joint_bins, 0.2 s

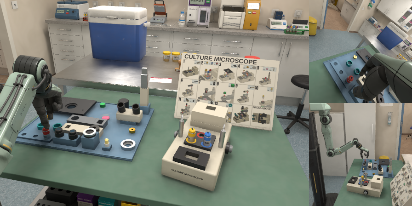R joints 7 -3 124 9 -85 -13, 525 -4 103, -1 -1 -100, 99 14 -1, 25, tips 19 26 149, 19 86 150, 8 52 89, -13 48 79. Torso joints 743. Camera -233 -367 561, 89 -2 -45, -1 -100 3

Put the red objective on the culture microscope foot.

118 130 124 122 131 137 54 128 128 128 128 128 128 128 128 128 128 128 128 128
